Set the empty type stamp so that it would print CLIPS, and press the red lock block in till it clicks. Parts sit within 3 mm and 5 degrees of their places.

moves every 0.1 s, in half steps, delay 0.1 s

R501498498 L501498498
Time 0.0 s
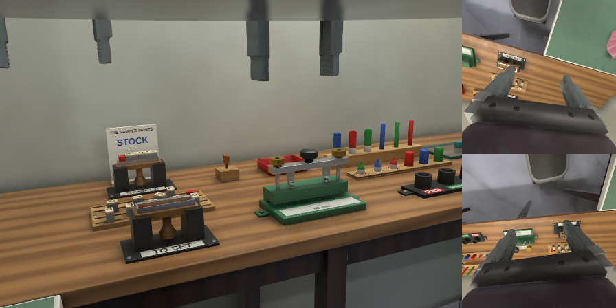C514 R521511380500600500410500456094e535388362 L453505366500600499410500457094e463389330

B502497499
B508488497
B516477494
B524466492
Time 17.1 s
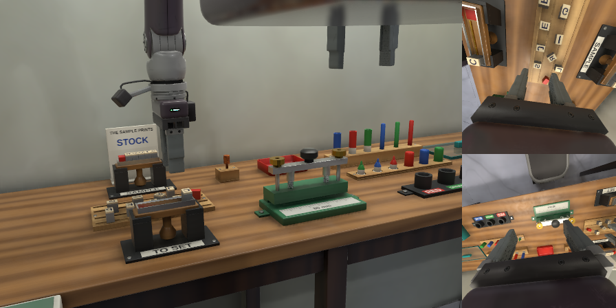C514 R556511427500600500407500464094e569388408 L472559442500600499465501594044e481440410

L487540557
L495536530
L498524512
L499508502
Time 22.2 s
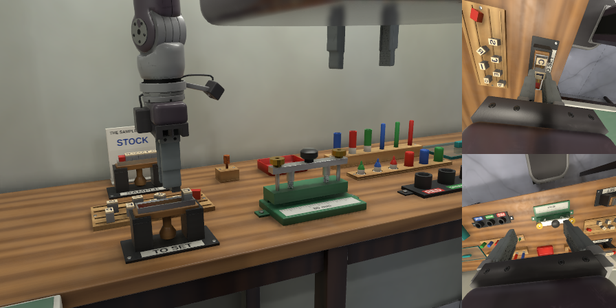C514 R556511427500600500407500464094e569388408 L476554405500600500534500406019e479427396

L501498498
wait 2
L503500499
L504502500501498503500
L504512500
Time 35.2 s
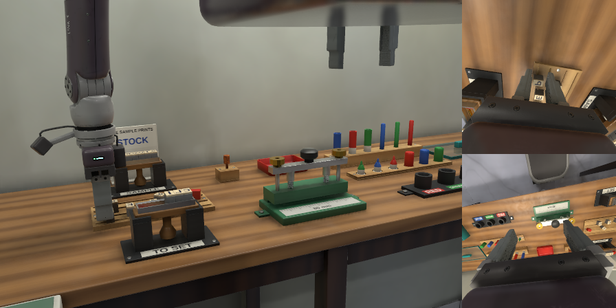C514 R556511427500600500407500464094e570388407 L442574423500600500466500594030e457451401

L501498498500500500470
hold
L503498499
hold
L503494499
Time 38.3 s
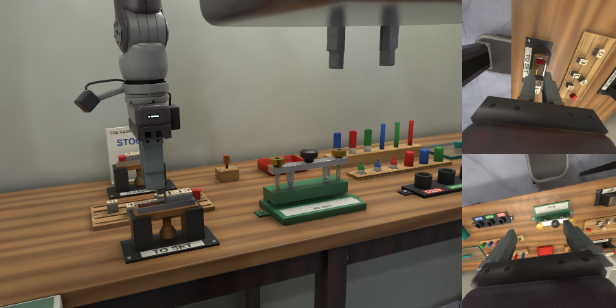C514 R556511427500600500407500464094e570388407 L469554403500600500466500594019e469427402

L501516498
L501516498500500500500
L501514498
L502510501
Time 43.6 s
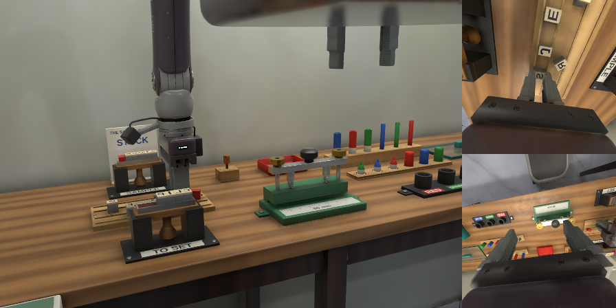C514 R556511427500600500407500464094e570388407 L475573437500600500466500594019e482450413

L499452491500496500500
L496442477500468500500
L492442465500436500500
L491454462499414497500
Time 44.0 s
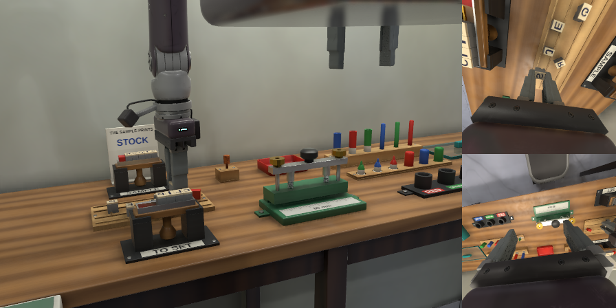C514 R556511427500600500407500464094e570388407 L474562433499600501443499582019e480438411

L492466463499402497500
L491472460498398499500
L490476458498398499500
L491478456501398498500
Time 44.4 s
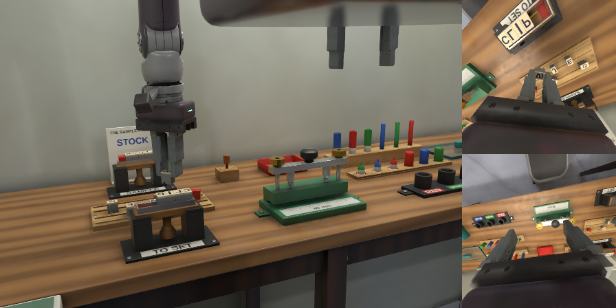C514 R556511427500600500407500464094e570388407 L472555424500600500402500521019e477430408

L490482453501398498500
L489484455500398500500
L489486455498396499500
Re499500504 L490490458498398499500e487490478
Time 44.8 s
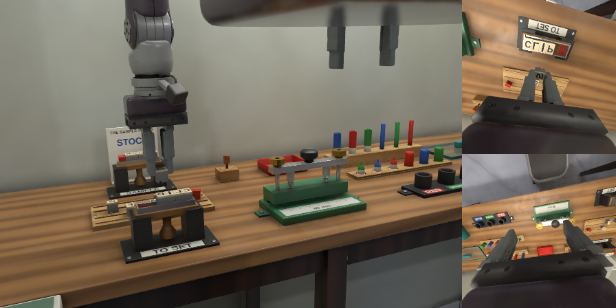C514 R556511427500600500407500464094e570388407 L469552415500600500416500445019e473425404

Re498500506 L492492459500400500500e492494469
L492494459500400500500
L493498461500400500500
L494502466500400500500
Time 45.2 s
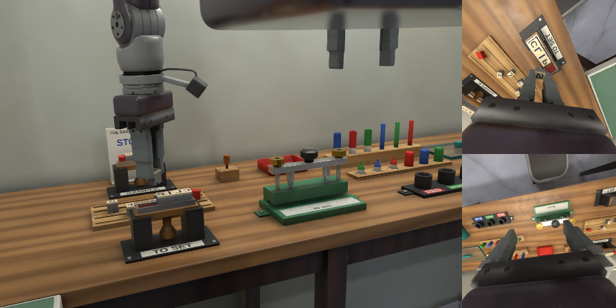C514 R556511427500600500407500464094e569388407 L467551407500600500479500402019e471424398

L496504471501408498500
L498508478500430500500e494508483
Re499500504 L498510482500456500500e502514484
L500508489500480500500e502510488
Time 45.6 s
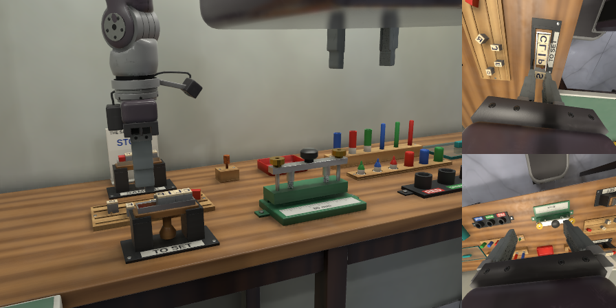C514 R556511427500600500407500464094e569388408 L466553402500600500532500405019e470426393

Le501504496
Le503502499
Le503502497
Le503502497
Le503502497
Le503502497
Le503502497
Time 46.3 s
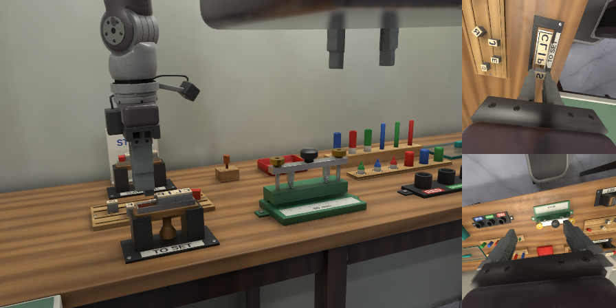C514 R556511427500600500407500464094e569388408 L466553401500600500534500406019e470427393

Le503502497
Le503502497
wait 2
L504500501
L507502505
L505502504500498500500
L502504501
L501510498500500500500
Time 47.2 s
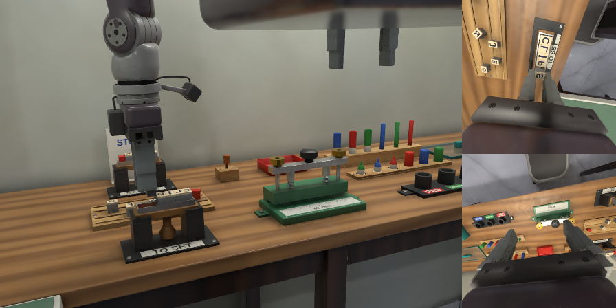C514 R556511427500600500407500464094e569388408 L467554402500600500535500406019e471427394

L501518498
L501518498
L503514499
L504510500
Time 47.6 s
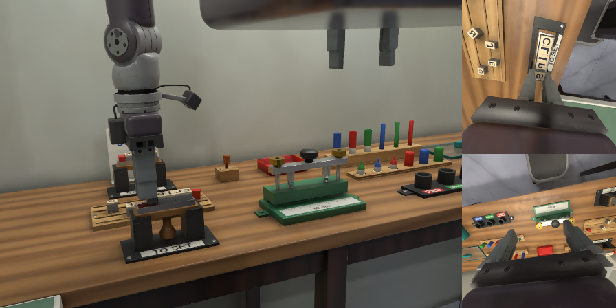C514 R556511427500600500407500464094e569388408 L467558402500600500535499406019e471431394

L504508500
L502506501
L503504499
L501502498
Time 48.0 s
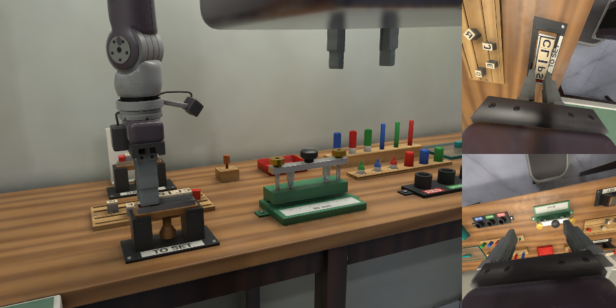C514 R556511427500600500407500464094e569388408 L467560402500600500535499406019e471433394

hold
hold
L501498498
hold
hold
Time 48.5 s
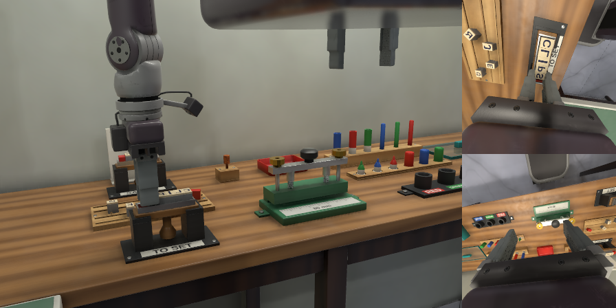C514 R556511427500600500407500464094e569388408 L467560402500600500535499406019e471433394

hold
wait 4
L501498498500500500525
hold
hold
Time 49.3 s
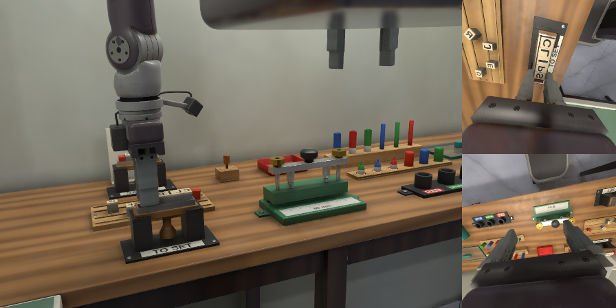C514 R556511427500600500407500464094e569388408 L467560402500600500535500406044e471433394

hold
L504496501
L508482514
L510470525500508500500
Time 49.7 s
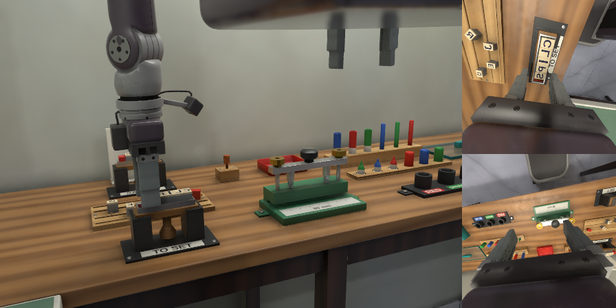C514 R556511427500600500407500464094e569388408 L468558404500600500535500406044e471431396

L513474535500528500500
L515486540500546500500
L515490540500554500500
L513492539500552500500
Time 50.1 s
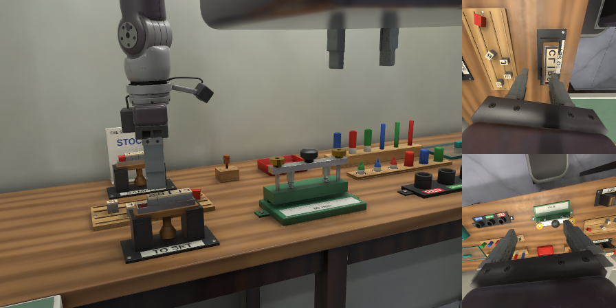C514 R556511427500600500407500464094e569388408 L470554412500600499506499400044e473427404

L511496538502548501500
L512498537502546501500
L512498537500544500500
L512500541499550502500
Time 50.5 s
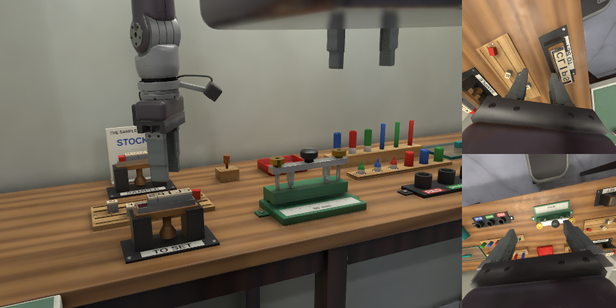C514 R556511427500600500407500464094e569388407 L473554420501600500470500405044e476428408

L517506558499570502500
L522512572499592502500
L526518574499600502500
L523524570502600501500
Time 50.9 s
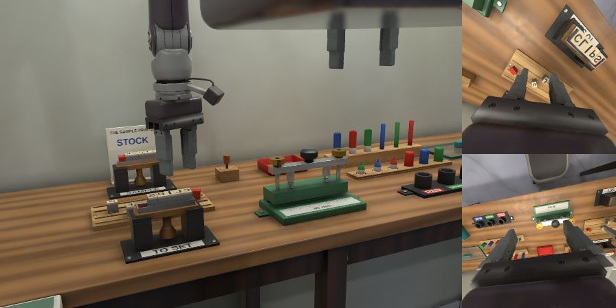C514 R556511427500600500407500464094e569388408 L478557434499600499419499442044e483434412

L521528559502598501500
L517530547502588501500
L511532532502560501500
L506530519501532498500
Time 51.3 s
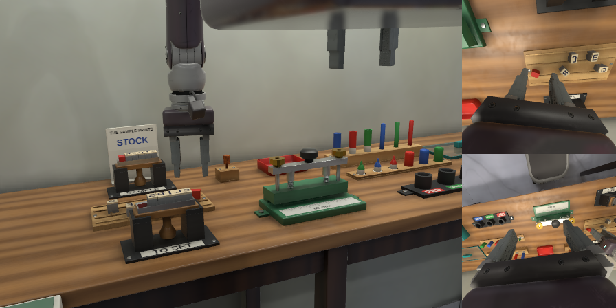C514 R556511427500600500407500464094e569388407 L481565445499600499400499501044e487444415

L504516508501512498500
L500504500502502501500
hold
hold
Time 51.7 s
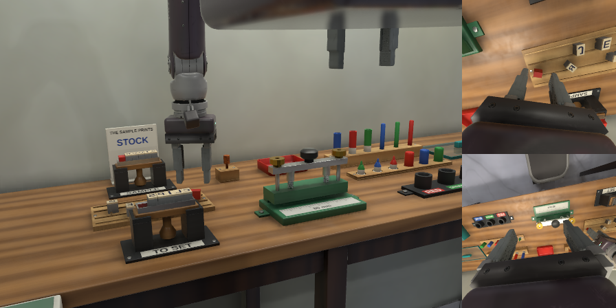C514 R556511427500600500407500464094e569388407 L481567446500600500400500507044e487447415

hold
L501498498
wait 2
L501504496500502500486
L502512494
L501522496501502498500
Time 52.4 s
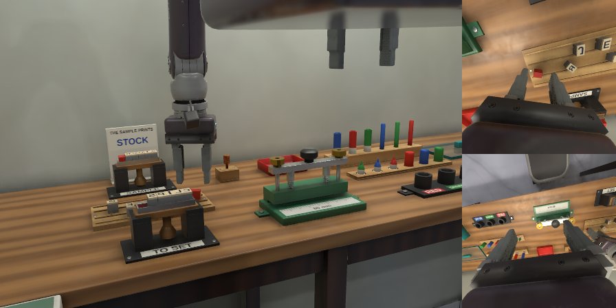C514 R556511427500600500407500464094e569388408 L482568446500600500400500507030e487448415

L501528498
L501524498
L501514498
hold
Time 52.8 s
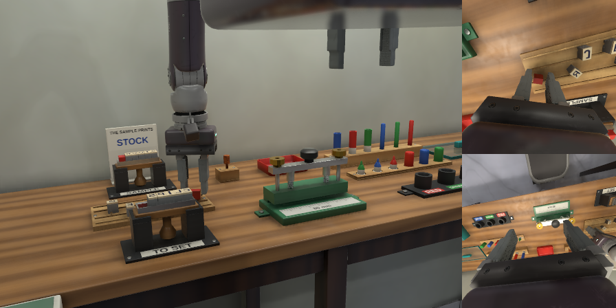C514 R556511427500600500407500464094e569388408 L482573446501600500400501508030e487453415

hold
hold
hold
L500498500500500500470
hold
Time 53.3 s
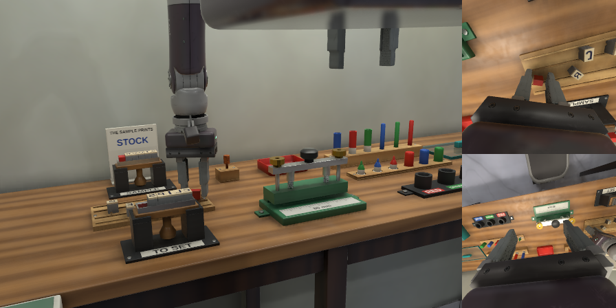C514 R556511427500600500407500464094e569388408 L482574446500600500400500508027e487453415

hold
hold
L501494496
L500474494
L496450488500504500500
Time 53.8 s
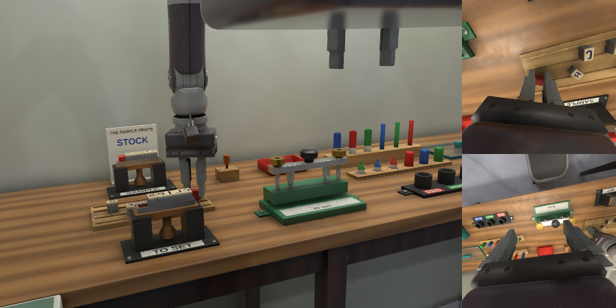C514 R556511427500600500407500464094e569388408 L482573445500600500400500508019e487451415

L488434463499520502500
L479428437499540502500
L472438415498556499500
L467452405497566501500
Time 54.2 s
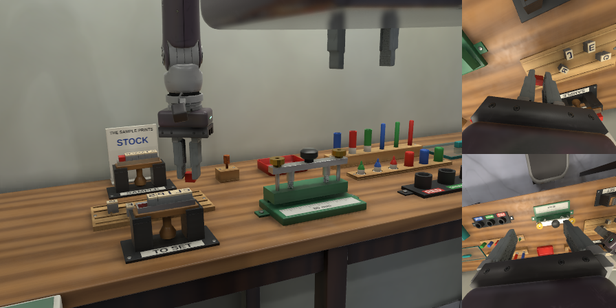C514 R556511427500600500407500464094e569388408 L478559436500600501404500529019e482433412

L464464401497568501500
L465474399497568501500
L464486397497574501500
L467494405498576499500
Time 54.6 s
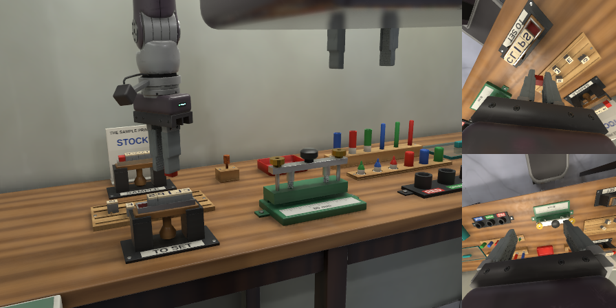C514 R556511427500600500407500464094e569388408 L470552415500600500431500573019e472425405

Re501500498 L475504431499560502500e457504478
L483512455499540502500
L493510478497520501500
hold
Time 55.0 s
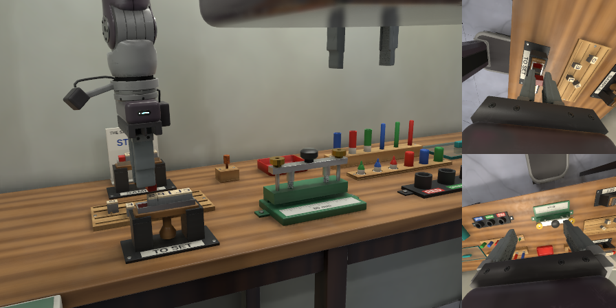C514 R556511427500600500407500464094e569388407 L465553402501600500464500593019e465426401

L503500497
hold
hold
L501498498
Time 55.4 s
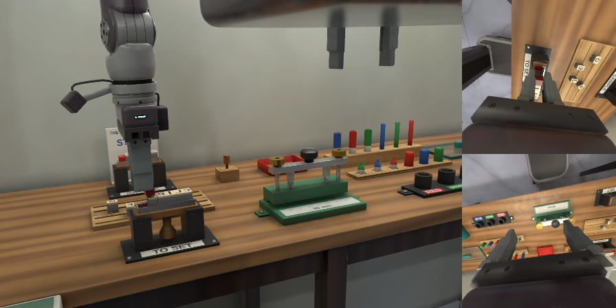C514 R556511427500600500407500464094e569388407 L465554402500600499465501594019e465426401

hold
hold
L499498497
L495498496502500501500
L491500495
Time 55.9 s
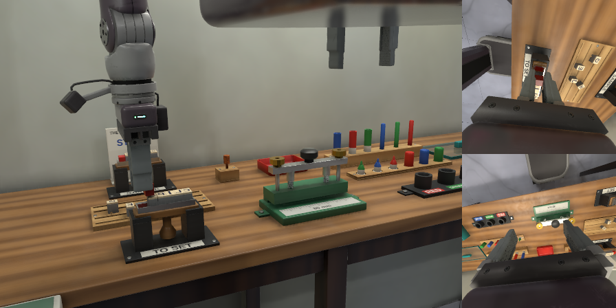C514 R556511427500600500407500464094e569388407 L465554401500600500465500594019e464426401

L491500495
L489500494
L491500495
L495502496502502501500
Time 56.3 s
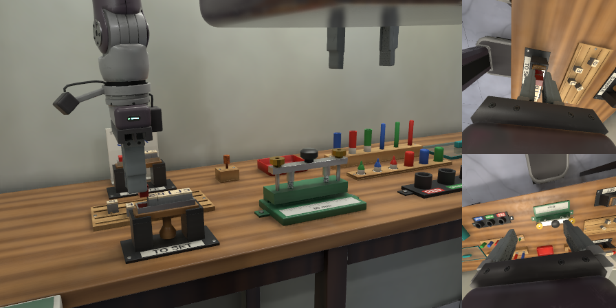C514 R556511427500600500407500464094e569388407 L462554400500600500465500594019e462427399

L499504497
L501508498
L503508499
L504508501
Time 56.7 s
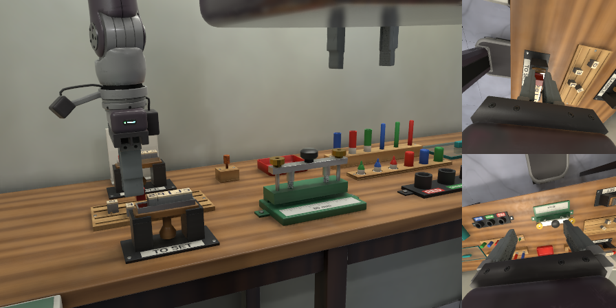C514 R556511427500600500407500464094e569388407 L462556400500600501466499594019e461428399

L504510500
L504510500
L503508499
L501508498
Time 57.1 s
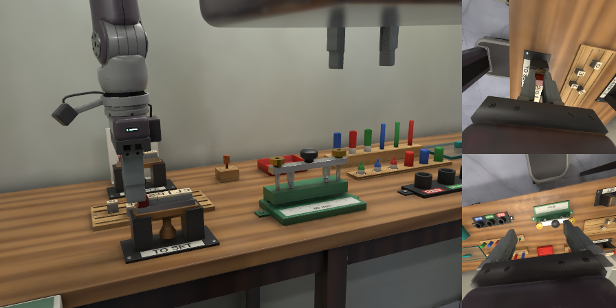C514 R556511427500600500407500464094e569388407 L463558400500600501466499594019e461431400

L501510498
L501510498
L501510498
L501514498
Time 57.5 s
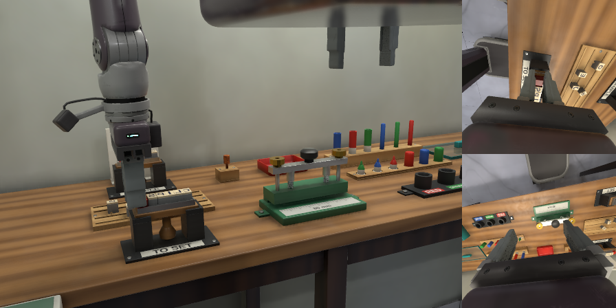C514 R556511427500600500407500464094e569388407 L462560400500600501466499594019e461432400

L501518498
L501522498
L501526498
L501524498497500501500
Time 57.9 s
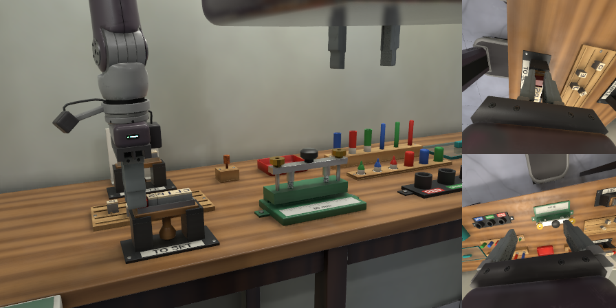C514 R557511426500600500407500464094e569388408 L463560400500600502466499594019e461433400

L501518498
L501512498
L501506498
L501502498
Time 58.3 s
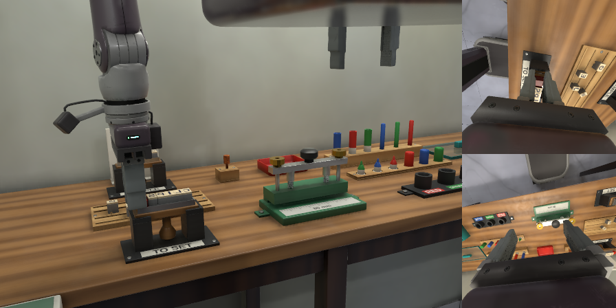C514 R556511427500600500407500464094e569388407 L463560400500600500465500594019e461433401

hold
hold
L501500498502500501540
L501500498500500500540
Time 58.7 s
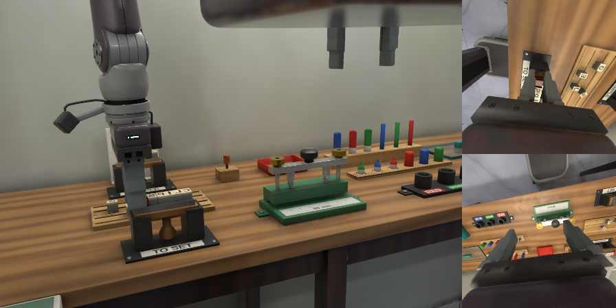C514 R556511427500600500407500464094e569388407 L463560400500600500465500594024e461433401

L501496498499500502540
L503492499499500502535
L506478500
L510462502
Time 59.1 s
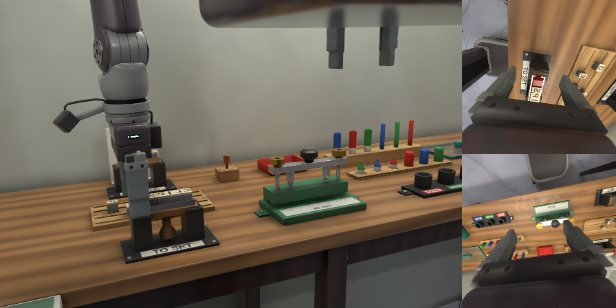C514 R556511427500600500407500464094e569388407 L463559400500600500465500594094e462431401

L523444507
L538432512
L549434516
L555442518
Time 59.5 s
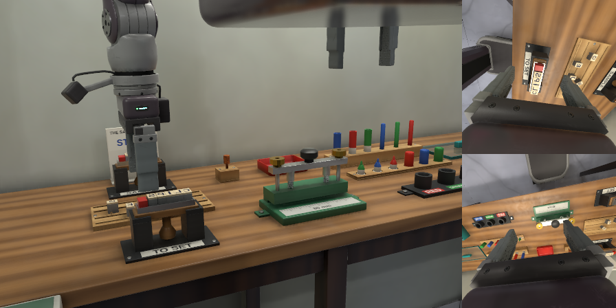C514 R556511427500600500407500464094e569388407 L468547403499600500465499594094e471418401

L548458516
L534472511
L518486504
hold
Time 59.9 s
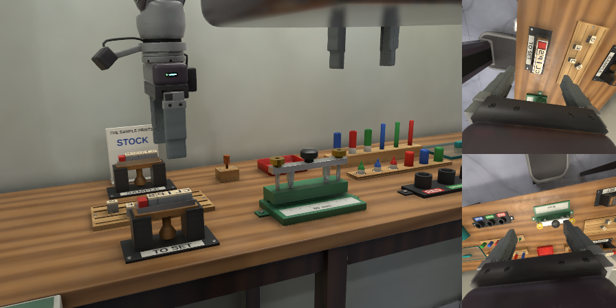C514 R556511427500600500407500464094e569388407 L477539406499600500465500594094e479411401

hold
hold
hold
hold
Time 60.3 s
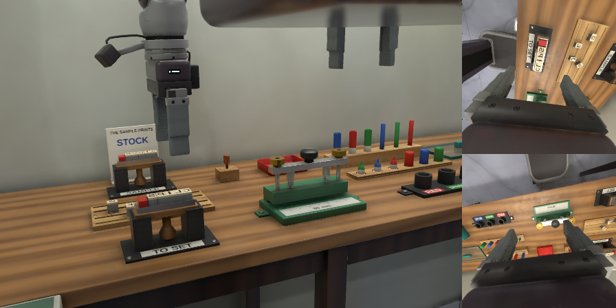C514 R556511427500600500407500464094e569388407 L477539406499600500465500594094e479411401

hold
hold
hold
hold
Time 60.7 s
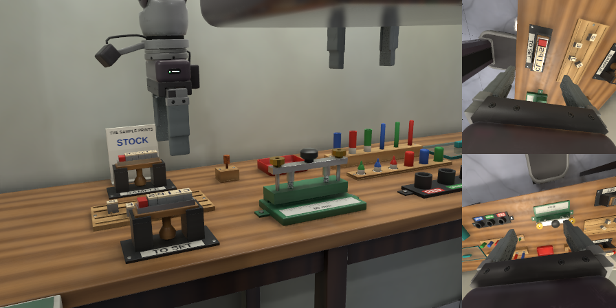C514 R556511427500600500407500464094e569388407 L477539406499600500465500594094e479411401

hold
hold
hold
hold
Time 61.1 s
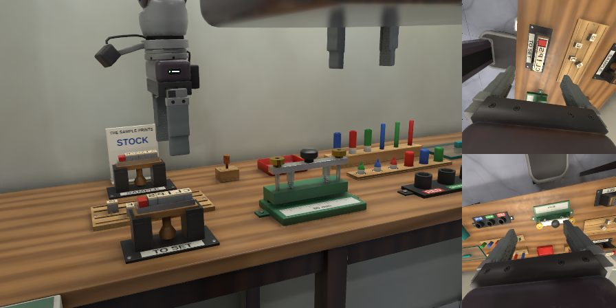C514 R556511427500600500407500464094e569388407 L477539406499600500465500594094e479411401

done
